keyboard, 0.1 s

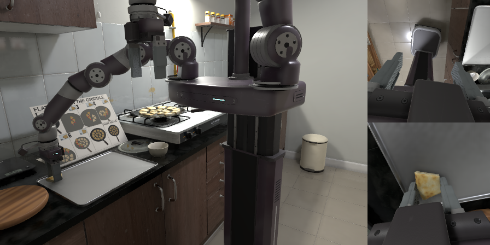R -529 445 895, -1 100 1, 77 1 -64, 42. L -92 39 630, 0 100 0, -68 0 74, 94. Base. Camera 464, -1 26 97, 100 4 0

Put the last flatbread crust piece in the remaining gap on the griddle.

R> x4
